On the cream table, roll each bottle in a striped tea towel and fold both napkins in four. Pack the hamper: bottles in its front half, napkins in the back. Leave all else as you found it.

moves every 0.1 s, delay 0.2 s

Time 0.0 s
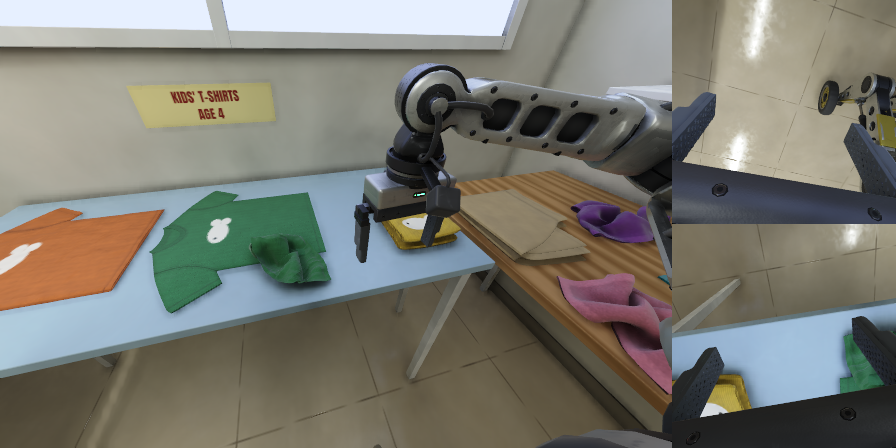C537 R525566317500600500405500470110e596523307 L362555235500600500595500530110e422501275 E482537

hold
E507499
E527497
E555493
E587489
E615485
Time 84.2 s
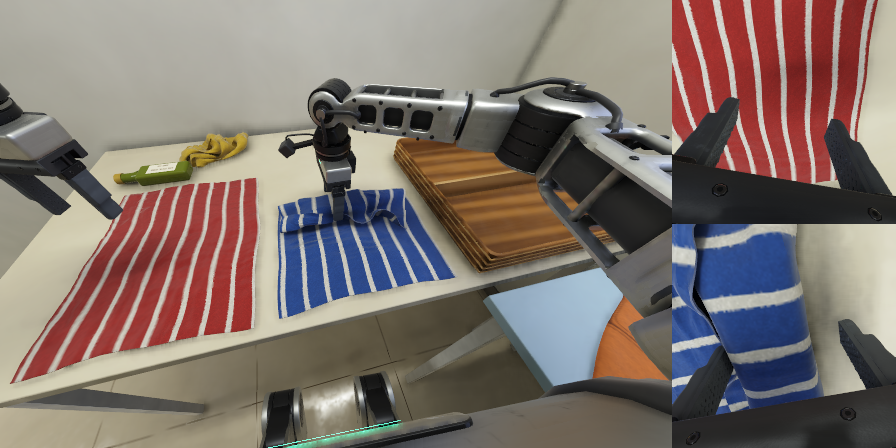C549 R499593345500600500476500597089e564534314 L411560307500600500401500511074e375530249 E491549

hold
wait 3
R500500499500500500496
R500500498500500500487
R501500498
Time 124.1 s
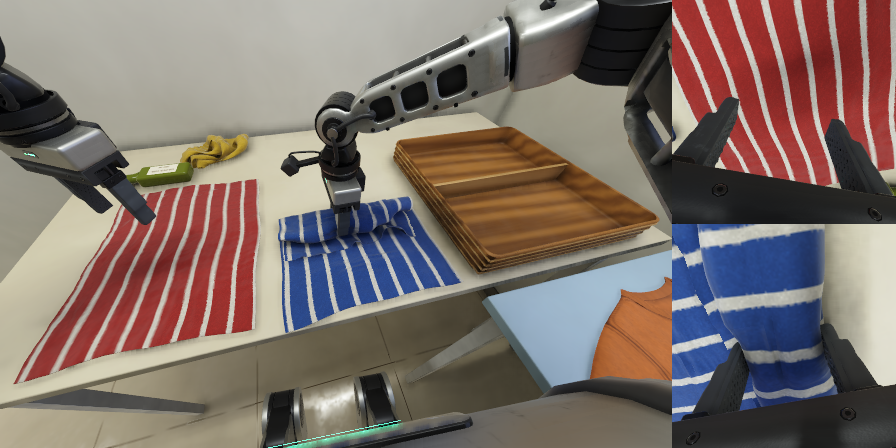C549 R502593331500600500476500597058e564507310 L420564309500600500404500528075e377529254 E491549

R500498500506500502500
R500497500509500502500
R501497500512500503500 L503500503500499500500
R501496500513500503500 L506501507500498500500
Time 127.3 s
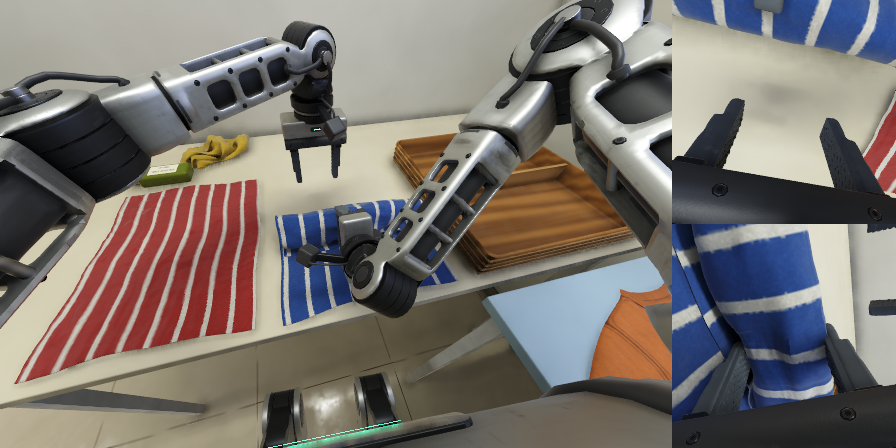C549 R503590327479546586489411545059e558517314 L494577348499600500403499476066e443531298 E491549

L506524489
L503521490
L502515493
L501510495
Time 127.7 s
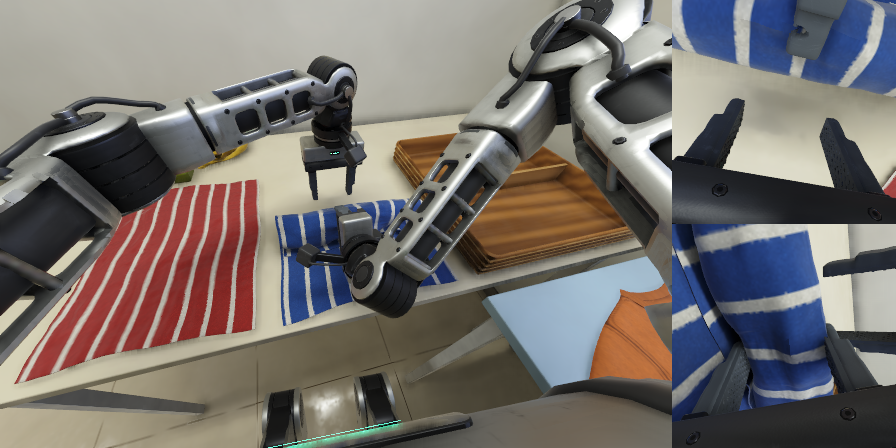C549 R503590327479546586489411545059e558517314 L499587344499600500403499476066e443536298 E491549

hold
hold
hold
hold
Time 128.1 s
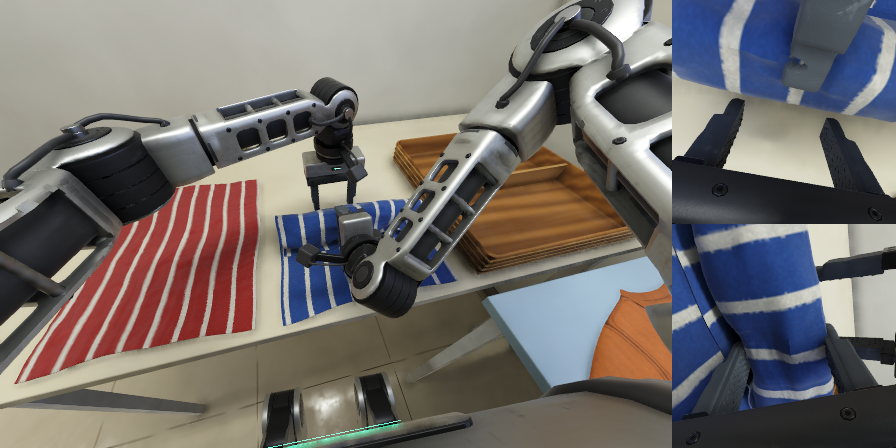C549 R503590327479546586489411545059e558517314 L499591342499600500403499476066e442538298 E491549

L500500499
L500500498
L501501497
L501501495
L501500495
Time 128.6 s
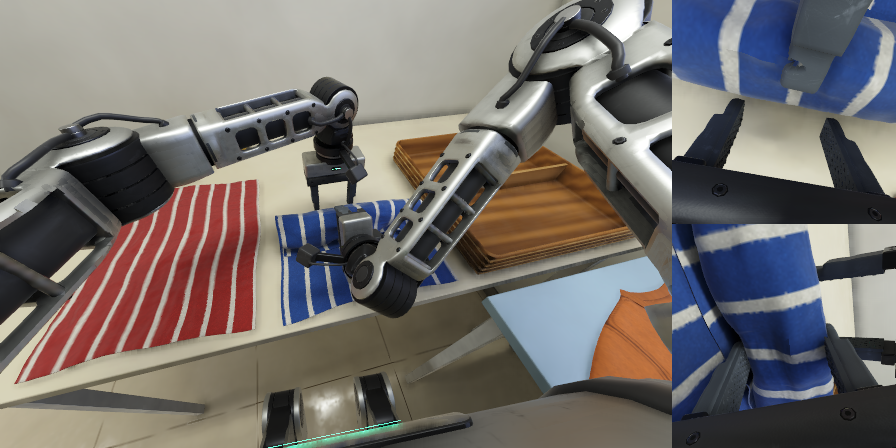C549 R503590327479546586489411545059e558517314 L499591341499600500403499476066e442538298 E491549

L501500495
L502500496
hold
L500500499
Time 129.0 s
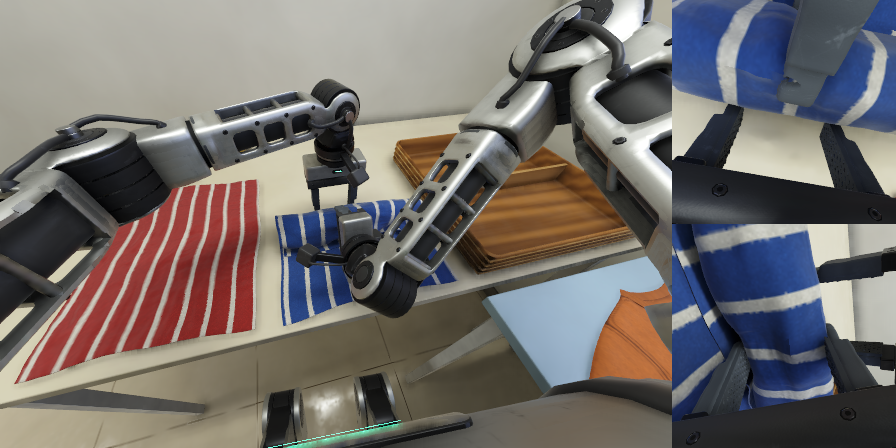C549 R503590327479546586489411545059e558517314 L500591339499600500403499476066e441538298 E491549

L500500499500500499497
hold
L500500500500500500500
hold
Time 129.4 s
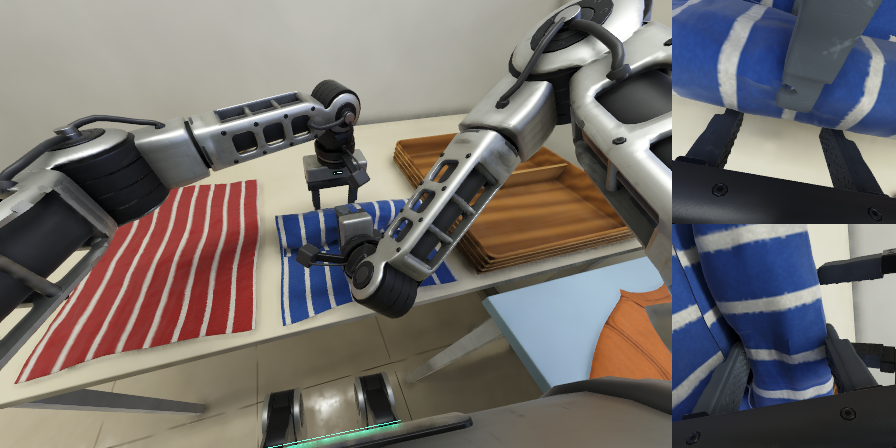C549 R503590327479546586489411545059e558517313 L500591338500600501403500476063e440538298 E491549

hold
hold
L501500500500500500503
R500500500500500500500
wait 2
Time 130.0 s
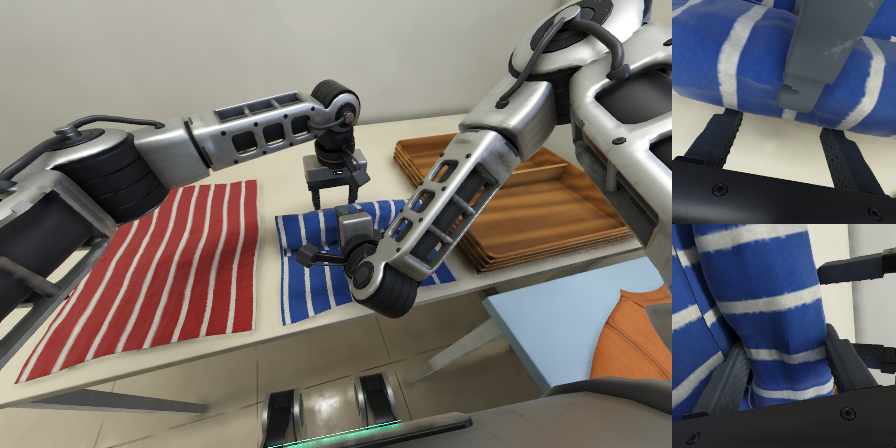C549 R503590327479546586489411545059e558517313 L500591338500600501403500476066e441538298 E491549

hold
R500500501500500500510 L500501500500500500497
R500500500500500500505
hold
hold
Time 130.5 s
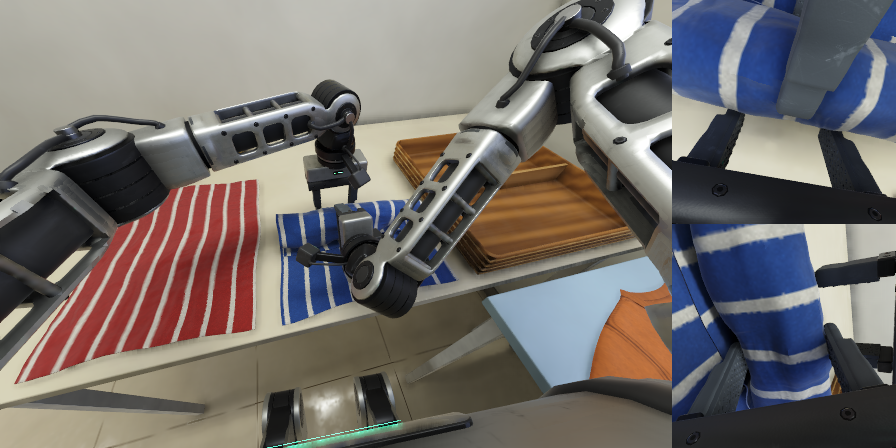C549 R503589327479546586489411545064e558517314 L500591338500600501403500476063e440538298 E491549

hold
R501500498499500499500
R502498496498500499503 L500500500500500500503
R502497495 L500499499
R502496494 L500499498500500500497
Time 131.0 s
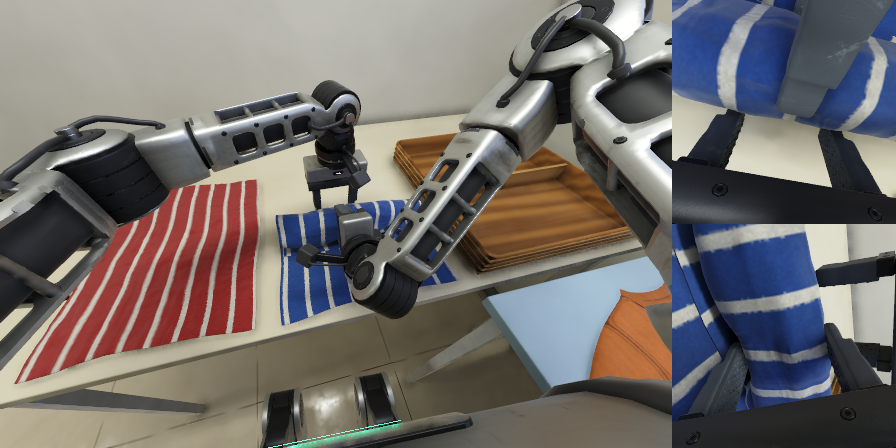C549 R504589326479547586489412545064e558516313 L500591338500600501403500476063e441538298 E491549

R502496494 L500499497
R501496494 L501498497
R501496494 L501498496
R501497495500500500503 L501498495
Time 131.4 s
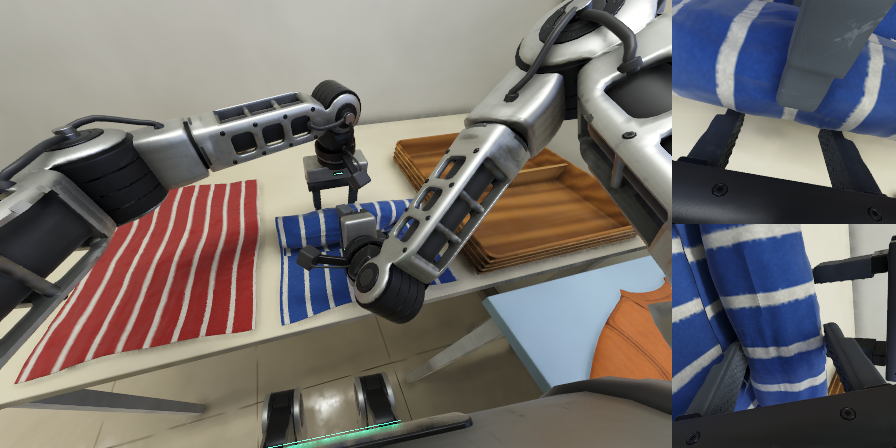C549 R504587324479547586489412546066e558516313 L500591337500600501403500476063e440538298 E491549

L501499495
L502499495500500500503
R500500500 L502499494
L501499494
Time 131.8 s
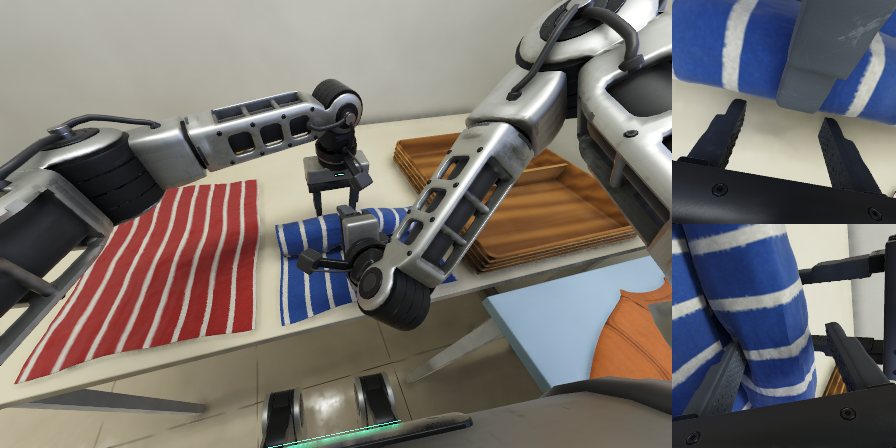C549 R505586322479548586489412546069e558515313 L501590335500600501403500476063e439538298 E491549

L501500496
L501500497500500500497
L501500497
L500500498
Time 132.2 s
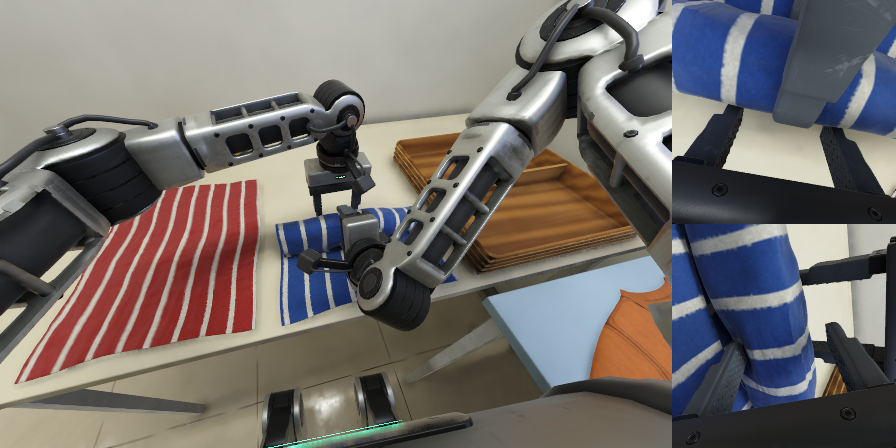C549 R505586322479547586489412546069e558515313 L501590333500600501403500476066e439538298 E491549

hold
hold
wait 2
L499498504499500500503
L498495509
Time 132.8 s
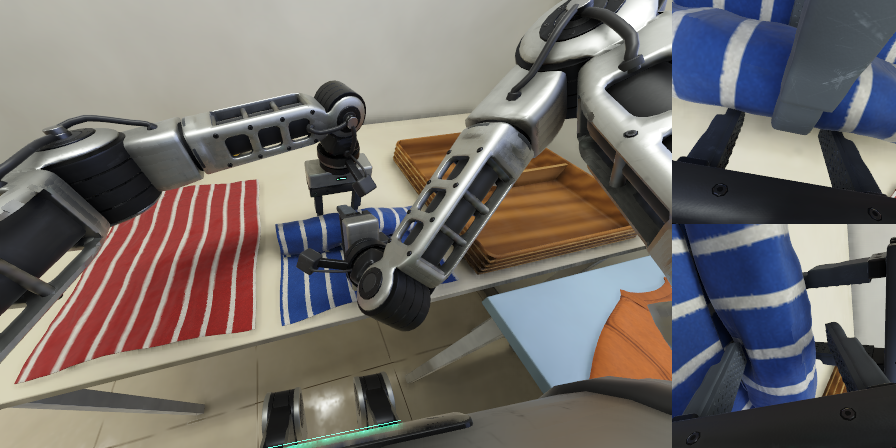C549 R505586322479547586489412546069e558515313 L502590332500600501403500476063e438538298 E491549

L496492514
L494489518
L490485522
L486482524
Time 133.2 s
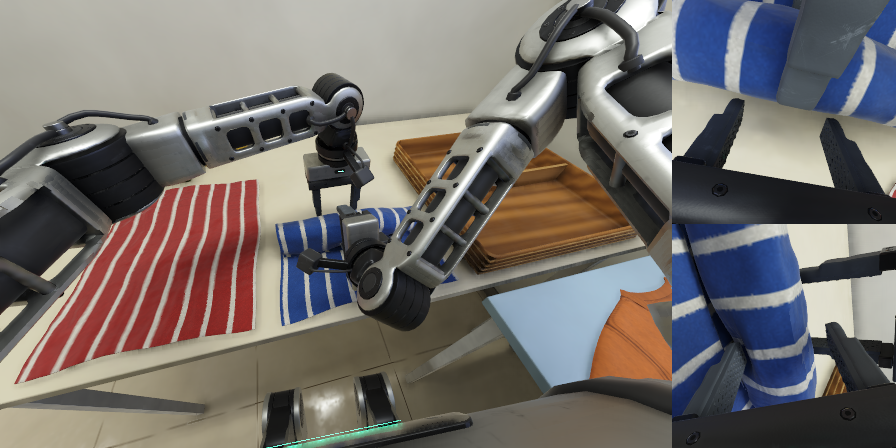C549 R505586322479547586489412546069e558515313 L500587337500600500403500476066e440536298 E491549

L483480523
L481480521
R500499499499500500500 L477482516
R500498499497500499503 L473485511501501500500
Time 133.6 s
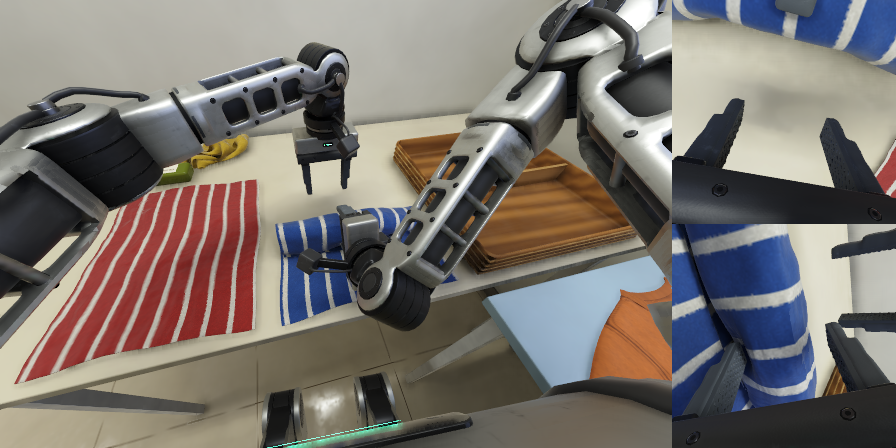C549 R505586322479547586489412546069e558515313 L494579347500600500403500476066e441531298 E491549

R500496498494500498500 L469490503
R501495498491500498504 L466494496500502500500
R501495497488500497500 L465495494500502500500
R501494496487500497504 L466496494500502500500
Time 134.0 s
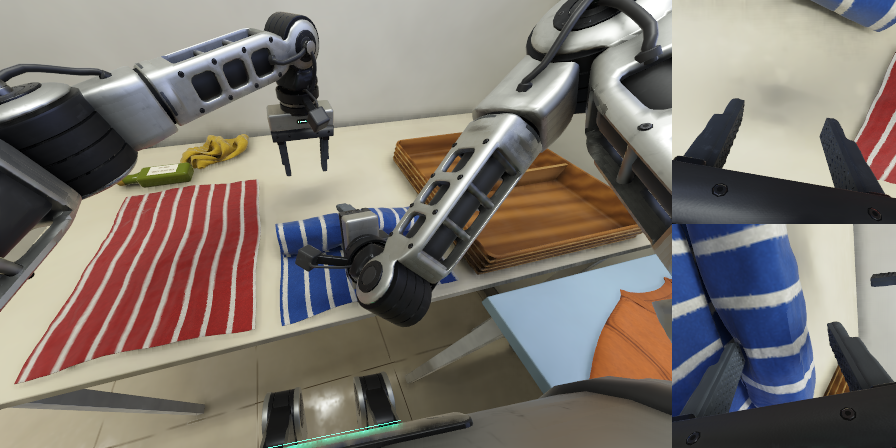C549 R505585321480553582487415552076e562512312 L481573350500600500403500477066e431528297 E491549

R501493496487500497500e517480491 L466496493500502500500
R501493496486500497503e516481490 L466496493500502500500
R501494497486500496500e515484491 L466496494500502500500
R501495499486500496500e513488492 L467496494499502500500
